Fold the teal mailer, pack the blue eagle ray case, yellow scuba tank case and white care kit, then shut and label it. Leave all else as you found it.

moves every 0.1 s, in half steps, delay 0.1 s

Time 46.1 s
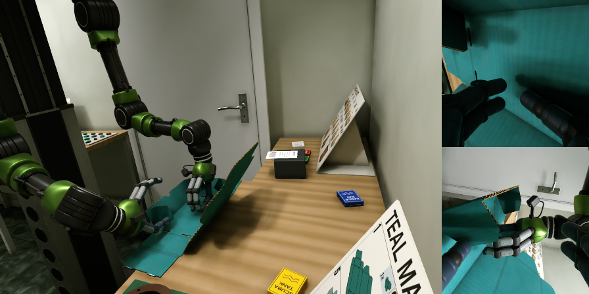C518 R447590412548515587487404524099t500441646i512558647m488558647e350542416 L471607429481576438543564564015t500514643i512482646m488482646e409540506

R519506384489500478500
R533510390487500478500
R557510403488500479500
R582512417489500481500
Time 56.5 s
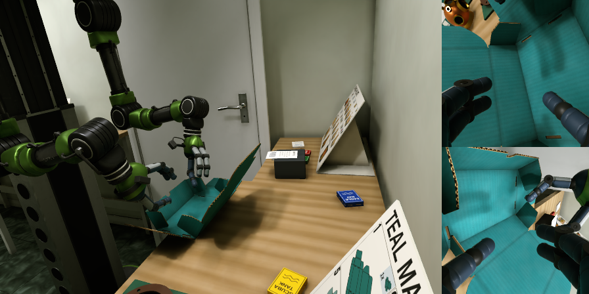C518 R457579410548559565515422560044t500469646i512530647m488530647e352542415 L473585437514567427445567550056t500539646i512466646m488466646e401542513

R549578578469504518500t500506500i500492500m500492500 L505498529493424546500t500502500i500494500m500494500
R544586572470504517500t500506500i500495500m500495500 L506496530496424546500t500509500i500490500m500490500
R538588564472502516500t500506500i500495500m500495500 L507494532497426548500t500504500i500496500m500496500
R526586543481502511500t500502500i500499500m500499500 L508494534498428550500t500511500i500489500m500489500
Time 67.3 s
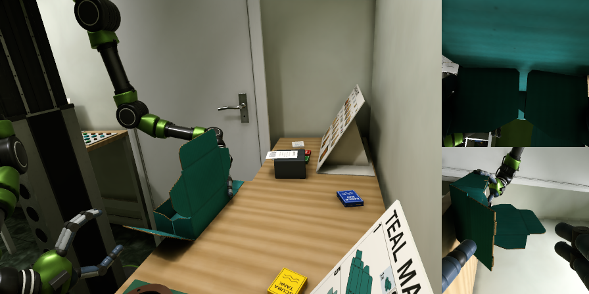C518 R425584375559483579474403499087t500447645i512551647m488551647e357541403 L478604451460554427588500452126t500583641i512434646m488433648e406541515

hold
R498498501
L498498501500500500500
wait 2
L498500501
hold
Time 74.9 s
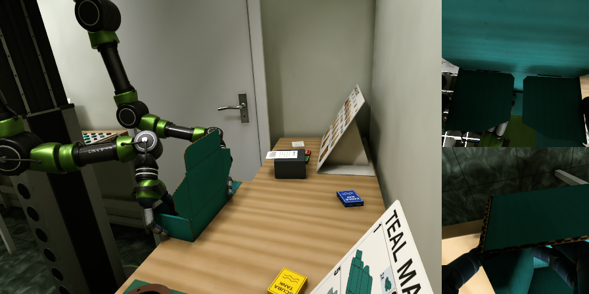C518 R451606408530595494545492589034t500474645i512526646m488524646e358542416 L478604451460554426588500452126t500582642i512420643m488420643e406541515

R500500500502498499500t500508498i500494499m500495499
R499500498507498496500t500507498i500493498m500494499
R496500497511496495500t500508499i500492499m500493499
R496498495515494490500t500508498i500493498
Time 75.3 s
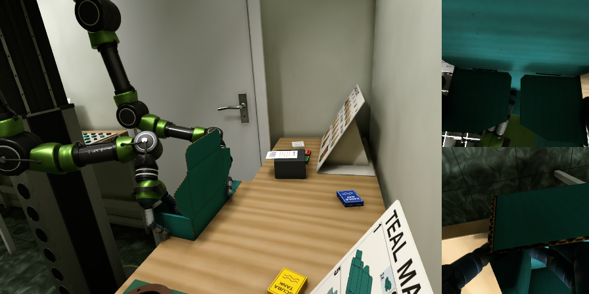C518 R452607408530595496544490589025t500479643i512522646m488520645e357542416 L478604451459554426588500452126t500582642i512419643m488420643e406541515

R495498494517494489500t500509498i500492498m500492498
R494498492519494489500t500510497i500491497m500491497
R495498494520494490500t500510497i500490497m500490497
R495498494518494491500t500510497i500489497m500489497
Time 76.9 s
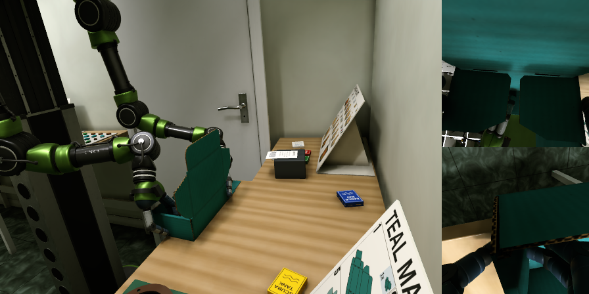C518 R451607408531595496544489589019t500481644i512519645m488517645e356542416 L478604451459554426588500452126t500582642i512419643m488419643e406541515

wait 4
R496504495502500499500
R496500495507498496500
R495500494514496493500
R495498494516494492500
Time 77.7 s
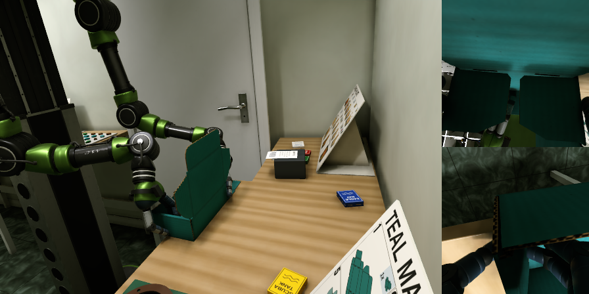C518 R451607407532595498543487589019t500481644i512519645m488517645e355542416 L478604451459554426588500452126t500582642i512419643m488419643e406541515

R496498495517494489500
R496496497513494491500
R497496499510496493500t500512496i500490497m500489496
Rt500510497i500492498m500491497
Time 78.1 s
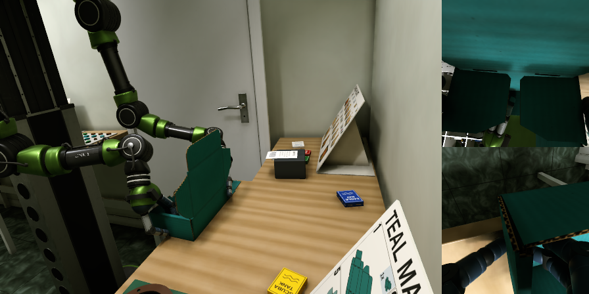C518 R451606407537592510539475589015t500484643i512517645m488516645e351542415 L478604451459554427588500452126t500582642i512419643m488419643e406541515

Rt500509497
R500498500t500511496i500490497m500489496
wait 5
Rt500506498i500495498m500494498
Rt500501500i500499500m500499500
Rt500498500i500502500m500502500
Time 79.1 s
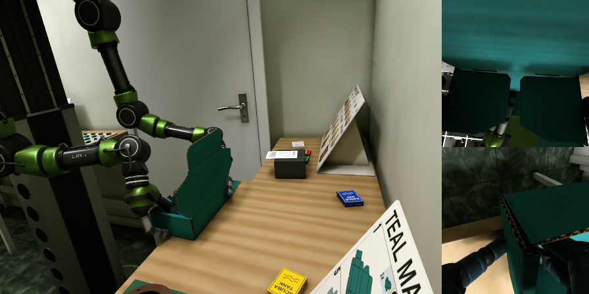C518 R451606407538592511538474589016t500484644i512517646m488516646e350542415 L478604451459554427588500452126t500582642i512419643m488419643e406541515

hold
hold
hold
hold
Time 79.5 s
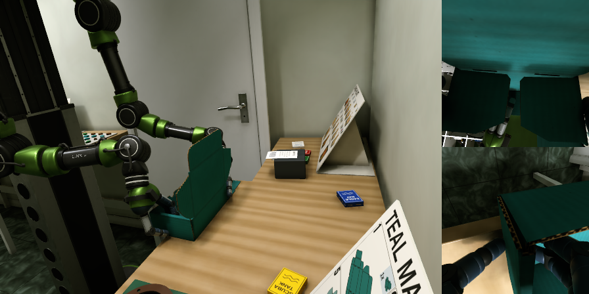C518 R451606407538592511538474589021t500481644i512520646m488519646e350542415 L478604451459554427588500452126t500582642i512419643m488419643e406541515

hold
Rt500502500i500497499m500497499
Rt500508498i500492498m500493498
Rt500513495i500488496m500489496
Rm500490497
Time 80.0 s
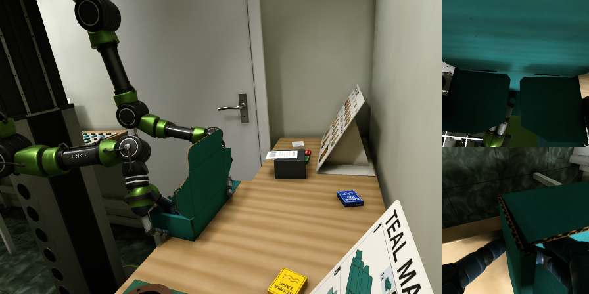C518 R451606407538592511538474589018t500483644i512518646m488517645e350542415 L478604451459554427588500452126t500582642i512419643m488419643e406541515

Rt500512496i500489497m500490497
hold
Rt500512496
Rm500490497
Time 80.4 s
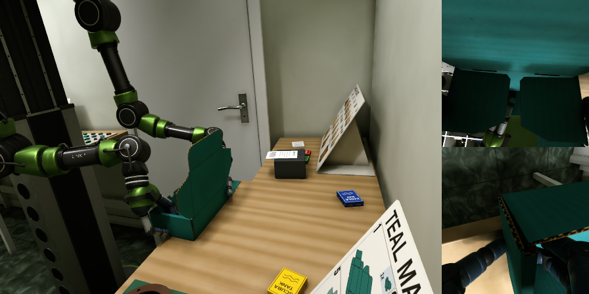C518 R451606407538592511538474589016t500483644i512516646m488516645e350542415 L478604451459554427588500452126t500582642i512419643m488419643e406541515

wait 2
Lt500492504i500508504
Lt500488504i500512504
Lt500501499i500511503
Lt500498501i500500501m500507503
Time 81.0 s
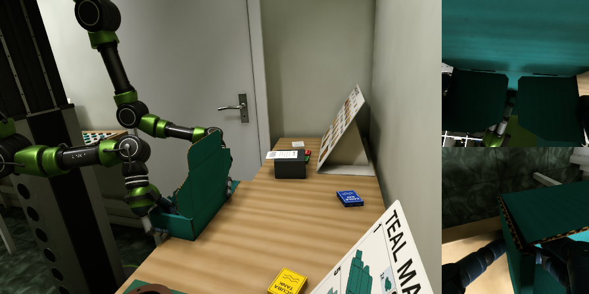C518 R451606407538592511538474589015t500483644i512516646m488515646e350542415 L478604451459554427588500452126t500577643i512425645m488418642e406541515

Lt500492504i500503502m500512505
Lt500485506i500506503
Li500509503m500510504
Rt500516494i500489496m500489496 L497500499t500483506i500515505m500515506
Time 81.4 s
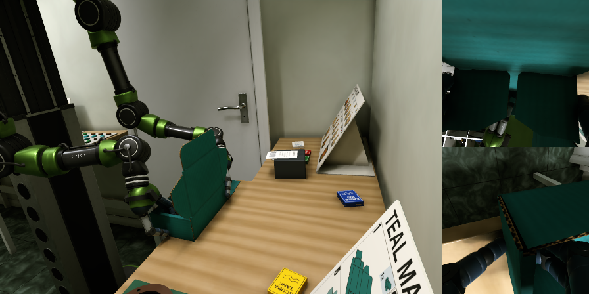C518 R451606407538592511538474589015t500483644i512516646m488515645e350542415 L478604451459554427587500452126t500574645i512426646m488423644e406541515

Rt500518492i500487495m500488495 Li500515505m500515506
Rt500520491i500486495m500486495 Lt500485505
hold
Lm500516505
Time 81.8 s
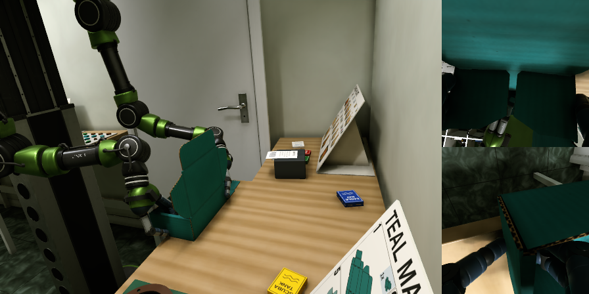C518 R451606407538592511538474589014t500484644i512515646m488514645e350542415 L478604451460554427587500451126t500573646i512428647m488423645e406541515

R499498503502500499500
R498498501507498496500
R497498499514496493500
R496498495518494491500
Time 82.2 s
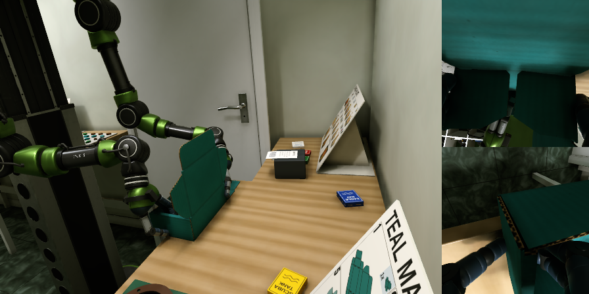C518 R451606407538591513537472588014t500484644i512514646m488514645e350542415 L478604451459555427587500451126t500573646i512428647m488423645e406541515

R496496495519492489500
R496498495519492489500
R496498495519494489500
R496498497514496493500
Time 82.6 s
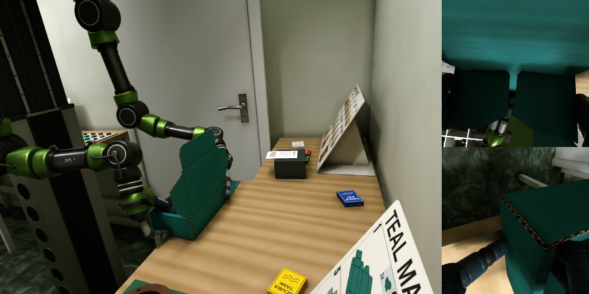C518 R450606406543587524532460586013t500485643i512515646m488515646e347542416 L478604451459555427587500451126t500573646i512428647m488423645e406541515

R497498499t500517493i500485493m500484493
hold
hold
hold
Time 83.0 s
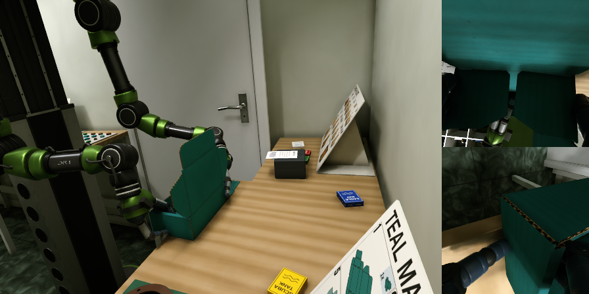C518 R450606405544585529530456585012t500486642i512515646m488515646e345542416 L478604451459554427587500451126t500573646i512428647m488423645e406541515

R499500503492502506500
R500500504484506512500t500510496i500489495m500489495
R501500506477508520500t500507498i500492496m500491496
R503502505472510525500t500504499i500494497m500494497
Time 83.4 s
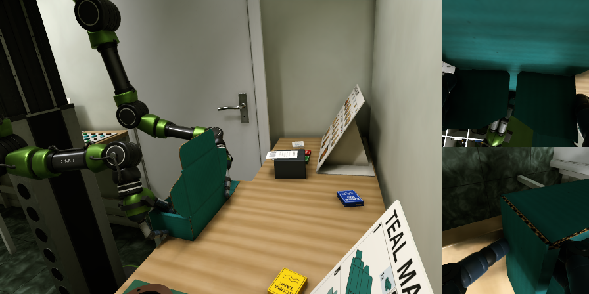C518 R450606406541588523533462586012t500486643i512515646m488515646e347542416 L478604451459555427587500451126t500573646i512428647m488423645e406541515

R503502505469510528500t500503500i500497499m500496499
R503502505467512532500t500503499i500499499m500498499
R503504505467510532500t500502500i500501500m500499500 Lt500486504m500517506
R503504505467510532500t500503500i500499500m500498500
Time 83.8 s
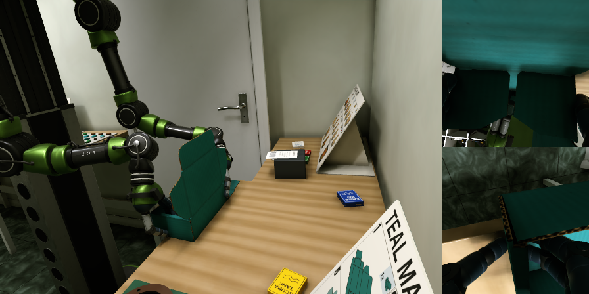C518 R450607406526596504543485589014t500484644i512515645m488515645e356542415 L478604451459555427587500451126t500573646i512428647m488423645e406541515

R503504505477506522500
Ri500499500
R498502501t500503499m500498500
Rt500503499m500499500
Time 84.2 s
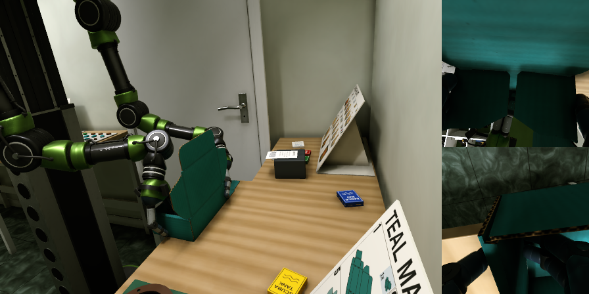C518 R451607406514598490547502588015t500483645i512515646m488515646e366541417 L478604451459554427587500451126t500573646i512429647m488423645e406541515

R497502499500500500500
Rt500505498i500499500m500497499
Rt500512495i500493498m500491497
Rt500519491i500487495m500485494
Rt500520490i500486494m500484493
R498500501i500486495
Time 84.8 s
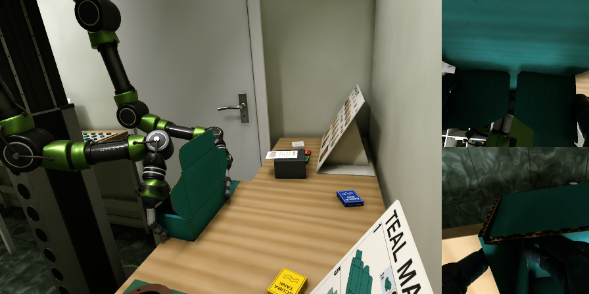C518 R451607406514598490547502588012t500485644i512513645m488514645e366541417 L478604451459554427587500451126t500573646i512429648m488423645e406541515

Rt500520491m500485494
Ri500493498m500490496
hold
Rt500515494i500494498m500491497
R502500504498500501500t500513494i500496498m500492497
R501502502496500506500t500511495i500497499m500493498
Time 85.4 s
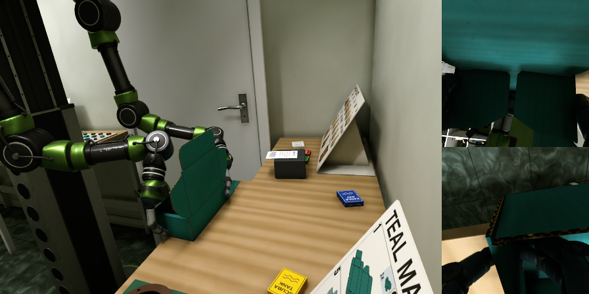C518 R450607406514599490547502588004t500488643i512509644m488510644e366541417 L478604451459555427587500451126t500572646i512429648m488423645e406541515

R501502502494502510500t500510496i500498499m500494498
R501504502494502510500i500498500m500495498
R501504502495502507500t500509497i500499500
Rm500496499 Lt500488504m500518506
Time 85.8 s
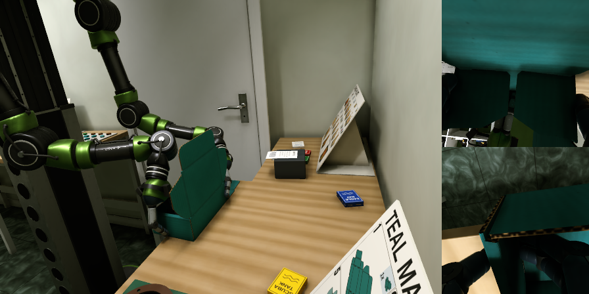C518 R450608406509599486548508587005t500487643i512509644m488510644e369540418 L478604451459555427587500451126t500572646i512429648m488423645e406541515

Rt500509496
Rm500497499
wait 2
Rt500504498i500499500m500498499
Rt500500501i500499500m500499500
Rt500499500i500502500m500501500
Rt500498500i500503500m500503500
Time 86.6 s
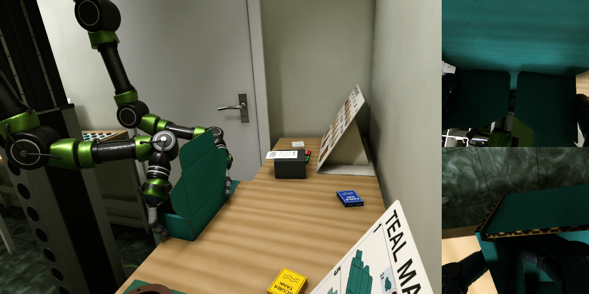C518 R451608406508599486548509587007t500485644i512509644m488510644e370540418 L478604451459554427587500451126t500573646i512429648m488424646e406541515

hold
Ri500503501
hold
Ri500504502
Ri500505502
hold
Ri500506502
hold
R497500499501500497500t500499500i500509503m500502501
R496496497504498494500t500498499i500509503m500502500
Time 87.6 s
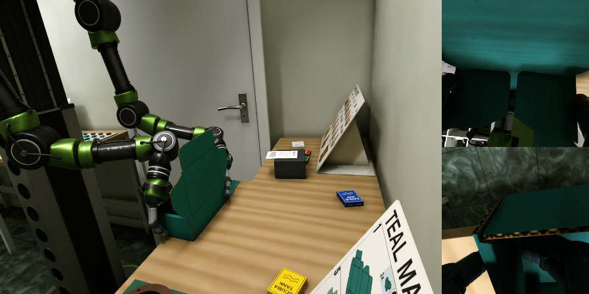C518 R451608406508599486548509587011t500484644i512510643m488513644e370540418 L478604451459554427587500451126t500573646i512429648m488424646e406541515

R496490495509498491500i500509503
R495484494514498488500t500501500i500508503m500501500
R495480494515498490500t500503500i500503501m500499500
R496478495513498491500t500497502m500503502 Lt500486504i500502501m500520506
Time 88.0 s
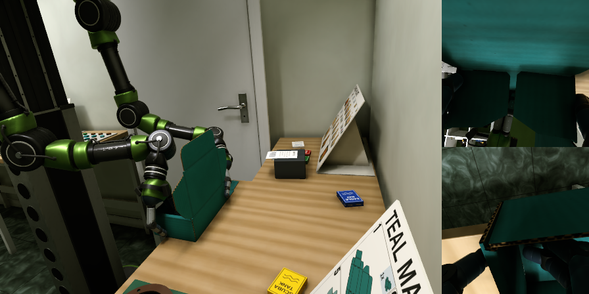C518 R450607406512599490547503588017t500482643i512519646m488515644e367541417 L478604451459554427587500451126t500572646i512436650m488424646e406541515

R496482495510498493500t500499501i500495499m500500501
R497488499t500497502i500500501m500504502
Ri500501500m500503501
hold
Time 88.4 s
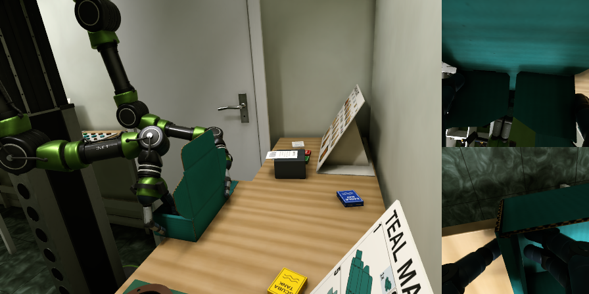C518 R450604405516599497546495589019t500481645i512518647m488517646e363541416 L478604451460554426587500452125t500572647i512436650m488424646e406541515

Ri500501500
hold
Rt500505500i500495500m500495500 Li500501500m500521507
hold
Rt500505500i500495500m500495500
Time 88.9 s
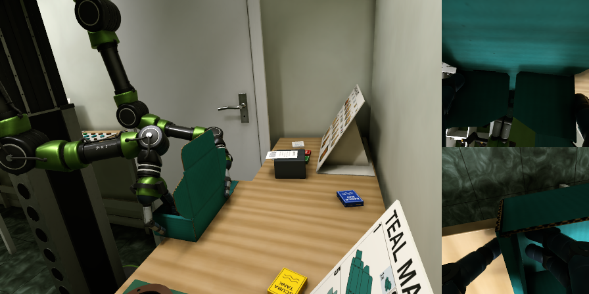C518 R450603405516599497546495589017t500482646i512517647m488517647e363541416 L478604451460554426587500452125t500571647i512435650m488424646e406541515

Rt500505500i500495500m500495500 Lm500523506
Rt500500499i500495500m500495500
Rt500499500i500495500m500495500
Ri500495500m500494500
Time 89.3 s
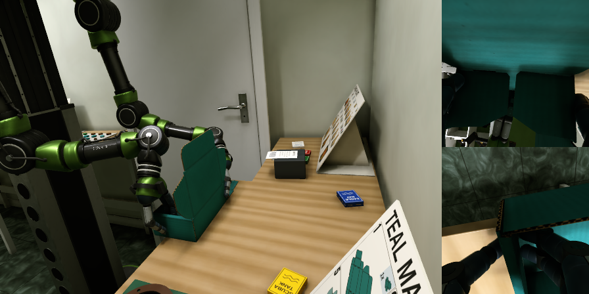C518 R450603405516599497546495589010t500485646i512511647m488511647e363541416 L478604451460554426587500452125t500571647i512436650m488424646e406541515

Ri500495500m500499500
Ri500495500
Rt500507497i500496498m500494497
Rt500514494i500492495m500488495
Rt500518492i500488494m500485494
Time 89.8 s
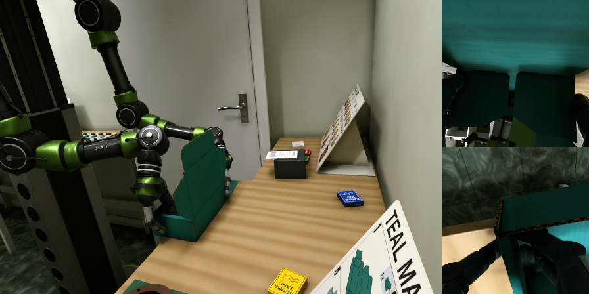C518 R450603405516599497546495589006t500485645i512507647m488509647e363541416 L478604451460554426588500452125t500571647i512436650m488424646e406541515

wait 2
R499502498t500515493i500489495 Li500500499m500524507
R499506498
R499510498
R498514501
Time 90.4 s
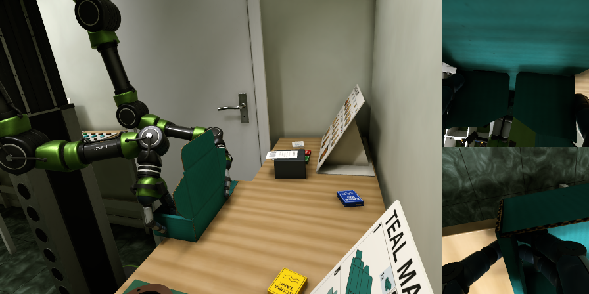C518 R450604405516599497546495589004t500486644i512506646m488508647e363541416 L478604451460554426588500452125t500571647i512435649m488424646e406541515

R498518501 Lt500488503i500506502m500523506
R497522499
R497524499501500502500
R497526499 Lt500486504i500504501m500521506
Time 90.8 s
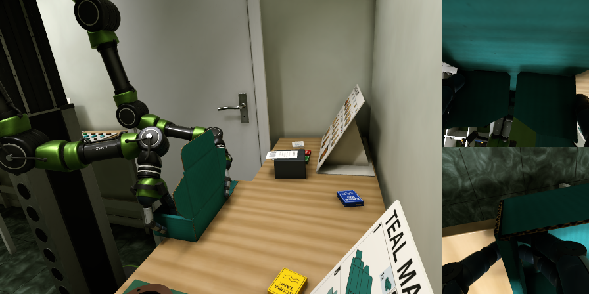C518 R450604405517598497546495589003t500486644i512506646m488508646e363541416 L477604451459554427587500451125t500572646i512437650m488425646e406541514

hold
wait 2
Lt500490503m500515505
Lt500497501i500501500m500505502
Lt500501500i500499500m500499500
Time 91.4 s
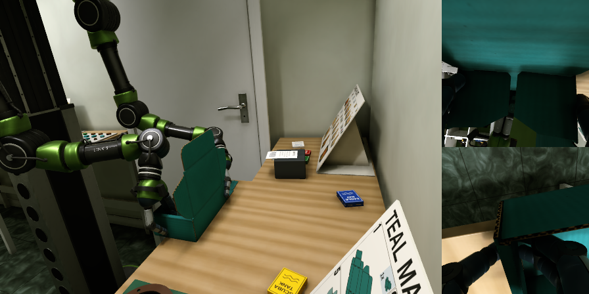C518 R450605405517599497546495589003t500487643i512506646m488508646e364541416 L477604451459554427587500451126t500573645i512437650m488424646e406541514

Lt500502500i500498500m500498499
Lt500503499i500496499m500497498
Lt500504499i500495499m500496498
Lt500505497i500488495m500496497
Lt500504498m500499499
Li500492496
